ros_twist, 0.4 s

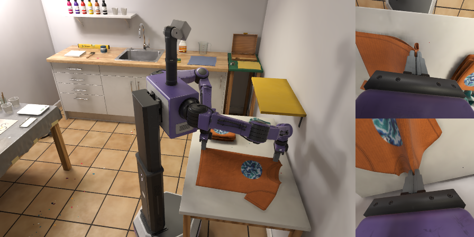R 557 -384 109, -1 0 -100, 66 75 -1, 4. L 229 -92 109, 0 0 -100, 67 75 0, 6. Base. Camera -478 -1112 1094, 38 76 -53, 89 -45 0

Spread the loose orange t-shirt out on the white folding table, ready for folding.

right_twist: {linear: {x: -0.028, y: -0.022, z: 0.050}, angular: {x: 0.01, y: -0.01, z: -0.18}}
right_gripper: {position: 0.000}
left_twist: {linear: {x: 0.022, y: 0.024, z: 0.050}, angular: {x: 0.01, y: -0.01, z: -0.15}}
left_gripper: {position: 0.007}
cmd_vel: {linear: {x: 0.000, y: 0.000}, angular: {z: 0.000}}
